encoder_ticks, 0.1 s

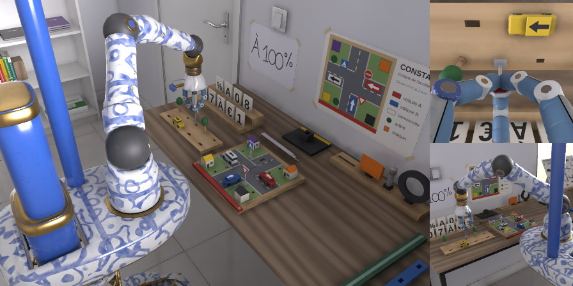R joints -72 48 -47 88 39 61 -47, 449 348 91, 1 1 -100, 47 88 1, 2, tips 0 -9 145, 6 1 145, -10 5 146. Torso joints 485. Base. Camera -178 -778 827, 44 69 -57, 84 -54 0
1224,2594,1508,3050,2491,2740,1518,2,0,-9,145,6,1,145,-10,5,146,485,0,0,2048

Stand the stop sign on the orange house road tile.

1221,2580,1501,3043,2477,2758,1527,0,0,0,139,-8,-5,136,6,-4,136,486,0,0,2048
